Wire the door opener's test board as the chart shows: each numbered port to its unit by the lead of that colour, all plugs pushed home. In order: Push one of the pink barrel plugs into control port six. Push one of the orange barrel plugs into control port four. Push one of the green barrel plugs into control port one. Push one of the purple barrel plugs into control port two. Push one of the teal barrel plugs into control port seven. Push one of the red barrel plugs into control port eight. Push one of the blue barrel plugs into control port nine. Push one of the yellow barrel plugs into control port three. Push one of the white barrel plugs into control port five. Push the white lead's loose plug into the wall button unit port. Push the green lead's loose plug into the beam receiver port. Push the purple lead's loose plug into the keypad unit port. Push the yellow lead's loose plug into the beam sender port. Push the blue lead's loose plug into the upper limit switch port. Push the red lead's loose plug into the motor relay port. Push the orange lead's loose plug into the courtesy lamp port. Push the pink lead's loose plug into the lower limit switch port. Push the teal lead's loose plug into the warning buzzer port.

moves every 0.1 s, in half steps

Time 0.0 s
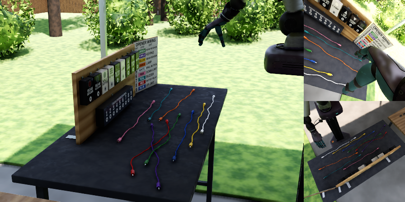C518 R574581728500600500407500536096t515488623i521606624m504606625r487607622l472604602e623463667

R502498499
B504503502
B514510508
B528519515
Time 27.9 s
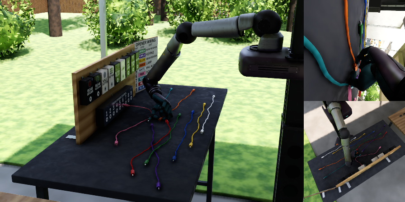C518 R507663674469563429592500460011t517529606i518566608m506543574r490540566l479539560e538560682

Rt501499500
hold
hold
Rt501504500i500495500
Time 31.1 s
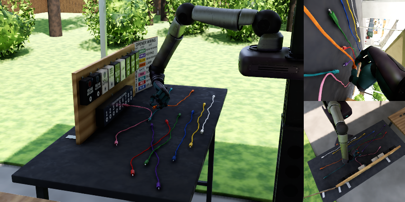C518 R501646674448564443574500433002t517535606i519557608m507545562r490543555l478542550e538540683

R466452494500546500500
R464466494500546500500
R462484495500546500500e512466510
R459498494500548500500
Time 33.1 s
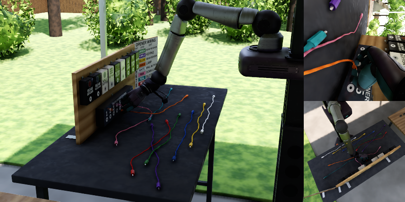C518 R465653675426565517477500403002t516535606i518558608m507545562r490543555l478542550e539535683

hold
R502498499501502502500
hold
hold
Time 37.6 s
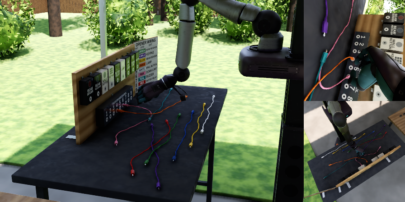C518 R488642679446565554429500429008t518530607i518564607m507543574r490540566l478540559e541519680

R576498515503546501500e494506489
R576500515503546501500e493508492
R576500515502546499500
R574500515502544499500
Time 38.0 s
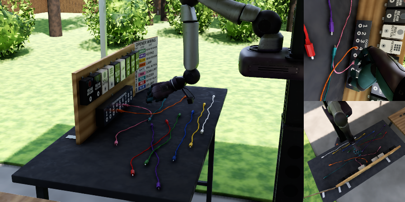C518 R501642683463564567413500451008t518530607i518564607m507543574r490540566l479539560e540520678

R573500513500544500500
R574500515503546501500
R574500515503546501500
R574498515502546499500e496518508
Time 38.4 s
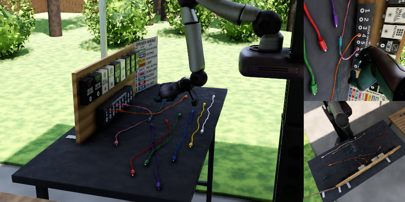C518 R515642685482564575403500477008t518530607i518564607m507543574r490540566l479539560e539523677

R572500516502546499500e499520513
R568506517502546499500
R563516515502544499500
R549534512502544499500
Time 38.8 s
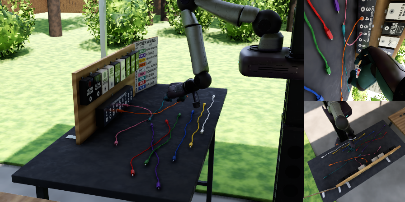C518 R527643688503563577400500504008t518530607i518564607m507543574r490540566l479539560e538527679

R535552508502542499500
R518560504500534500500
R508554504500526500500e495562504
R503534501
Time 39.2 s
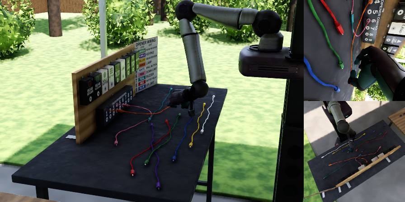C518 R532653689520563575403500525008t518530607i518564607m507543574r490540566l479539560e537538680

R503516501
R503504501500502500500
hold
hold
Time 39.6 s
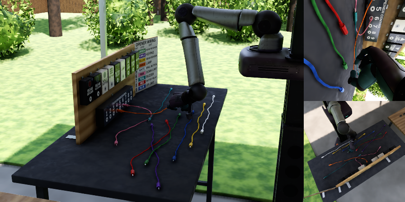C518 R532655689523563575404501529008t518530607i518564607m507543574r490540566l479539560e537540680

R500512500t500498500i500502500
R500524500501498502500
R500532500
R501530502
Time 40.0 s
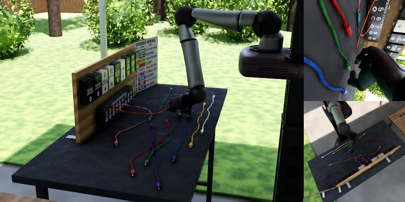C518 R532658689522562575404500528011t518529607i518566607m507543574r490540566l479539560e536544680

R502528499
R503524501
R502516499
R501508502
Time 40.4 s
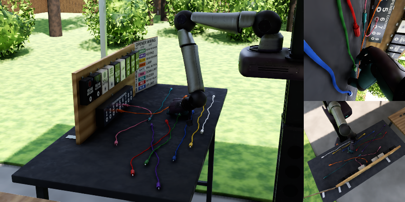C518 R532663689522562575404500528011t517529606i518566607m507543574r490540566l479539560e536548679

hold
hold
Rt501505500i500496500
hold
Ri500496500
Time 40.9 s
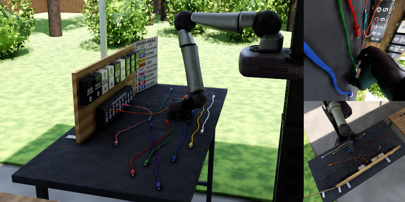C518 R532663689521563575404500528007t517532606i518564607m507543574r490540566l479539560e536548679

Ri501496500
Ri501496500
Rt501501500i501495500
Rt500502500
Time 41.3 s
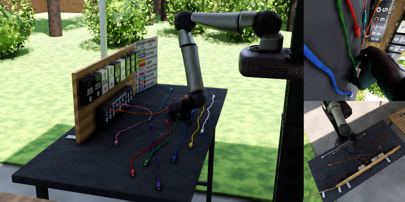C518 R532663689521563575404499528003t517534606i518561607m507543574r490540566l479539560e536548679

Rt500503500i500495500
Rt501499500i500499500
Rt501505497i501494497m500500498r500500499l500500499
Rt502512493i502488493m500500497r500500497l500500497
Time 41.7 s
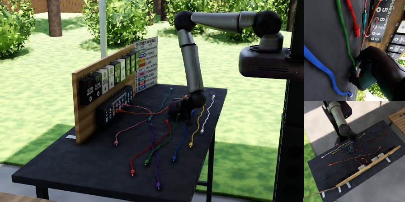C518 R532663689521563575404499528002t517534606i518559607m507543574r490540566l479539559e536548679

Rt503517490i504484490m500500497
Rm500500497r500500497l501500497
Ri504483490m500500497r500500497l501501497
Rm500500497
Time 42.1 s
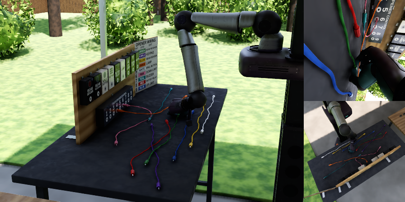C518 R532663689521563575404499528001t517535605i518559607m507544570r491540562l479539556e536548679

Rm500500497r500500497l500500498
Rm500500497r500500497l500500498
hold
R504500500m500500497r499501498l500501498
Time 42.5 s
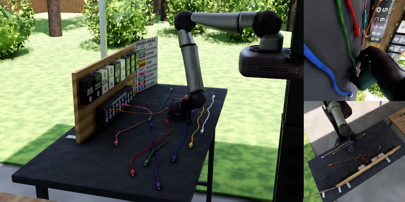C518 R532663689521563575404499528001t517535606i518559607m507544566r491540558l479540553e536548679

R506486500499494498500
R506470498499488498500
R498458494500482500500t501515491i503485490m500501498r500501499l500501499e501458504
R490456489500476500500t500511494i502489494
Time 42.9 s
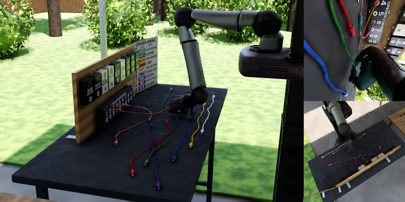C518 R531658689516563576402500521001t518535606i519558608m507544563r490541557l478541551e536544679

R477458479500470500500t500507497i501492496r500501499l500501499
R470458471498464501500m500501499r500501499
R461456463498458501500t501507496
R460456461498456501500r500502499
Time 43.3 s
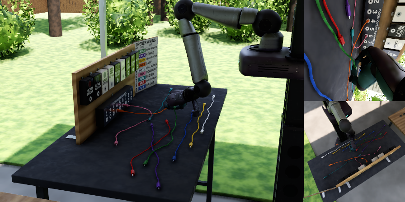C518 R525651684499563577400500498002t517535606i518558608m507545562r490542556l478542551e535536676

R458460460500454500500
R452464458500454500500e503458480
R450472457500454500500
R445480454498456501500t501509495i502491494m500500501
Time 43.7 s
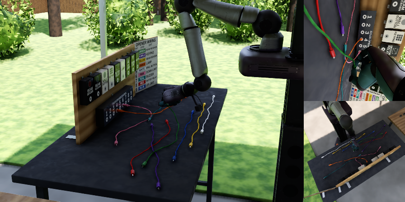C518 R515645676478563574404500471002t517535606i518558608m507545562r490543555l478542551e535527672

R443490451498456501500t501511494i502489493
R438498448498454501500t502513493i503487492
R436502447498454501500t502515492i503486491
R434504448498454501500t502516491i504484490
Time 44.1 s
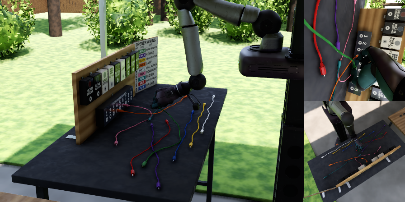C518 R503645666459564565416500446002t517535606i518558608m507545563r490543555l478542551e535524668

R434506448498454501500t502517490i504484489
R433508446500454500500t502518490i504483489e498498494
R433508446500454500500e499500496
R433508446499456498500
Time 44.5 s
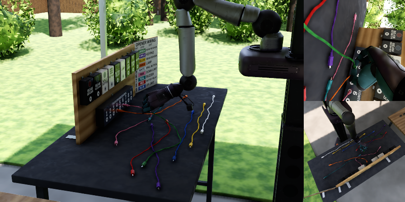C518 R490646656443564551433500425002t517535606i518558608m507545563r490543555l478542551e534524666

R434506448497454499500
R432506448497454499500
R433506450498454501500
R431508453498456501500
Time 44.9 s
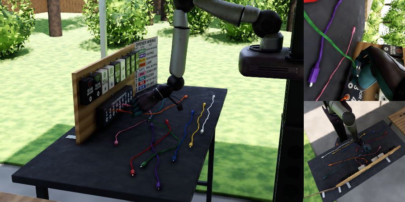C518 R477648647431564534456500410002t517535606i518558608m507545563r490543555l478542551e534525665

R431510464498462501500
R430512477499470498500
R431514493499478498500
R434514505500484500500
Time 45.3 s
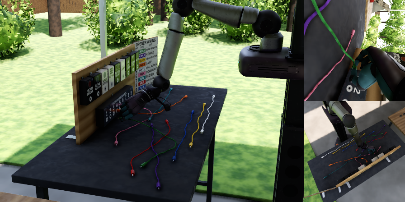C518 R464650642427565521473500404002t517535606i518558608m507545563r490543555l478542551e533529666

R443514513498490501500
R452512514498494501500t502516491i504484489
R470508511t501512494i503488492m500500499
R487502505500498500500t501508496i502491495
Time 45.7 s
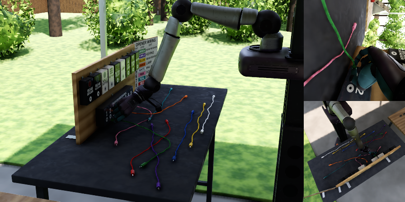C518 R456653644426565518476500403001t517536606i522558608m507546562r490543555l478542551e533535667

R499500503
hold
hold
hold
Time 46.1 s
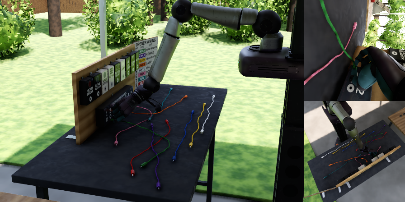C518 R456653644426565518477500403002t517535606i519558608m507545562r490543555l478542551e532535667

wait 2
R497498503
R491498505500502500500
R489498506
R491498505
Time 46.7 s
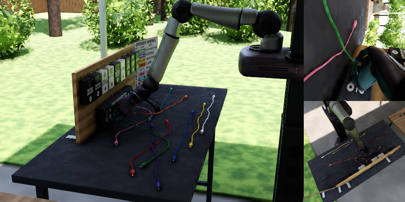C518 R455653645426565518476500403002t517535606i519558608m507545562r490543555l478542551e532536667

R493498505
R491498505
R493498505
R492498503t501509496i501490494m500500501
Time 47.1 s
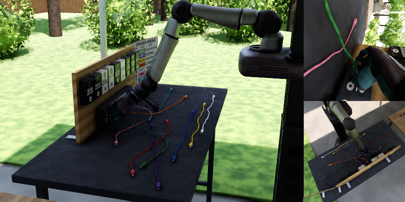C518 R453653646426565518476500403002t517535606i519558608m507545562r490543555l478542551e532536667

R492498503t501511495i502489493
R491498503t502513494i503487492
R489496504t501515492i503486491
R489496504t501516491i503484490
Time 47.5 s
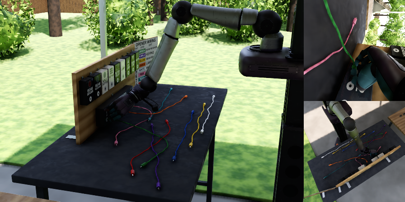C518 R452653646426565518476500403002t518535606i518558607m507545563r490543555l478542551e532537667

R488496507t501518489i504483489
R488496507
R486498507
R484498508
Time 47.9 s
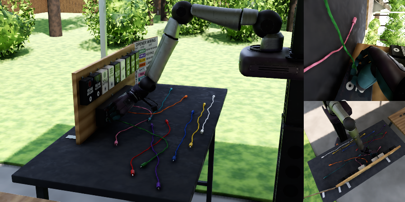C518 R452653646426565518476500403002t519535606i518558607m507545563r490543555l478542551e532537667

hold
R486496507
hold
hold
